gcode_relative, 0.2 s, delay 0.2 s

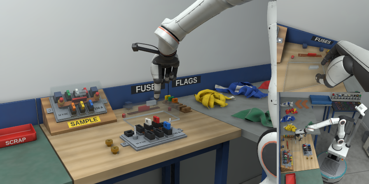R 376 -535 128, 9 -10 -99, 8 -99 11, 20, tips 21 37 177, 21 97 178, 9 60 102, -14 57 93, -31 56 84. Base. Camera 310 536 415, 12 -96 -26, -99 -12 -2

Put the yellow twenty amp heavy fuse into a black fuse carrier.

G91 G1 X-8.6 Y-48.6 Z-3.2 A0.2 B-3.0 C-10.7 S20.7
M100 (middle) -0.9 0.6 1.2
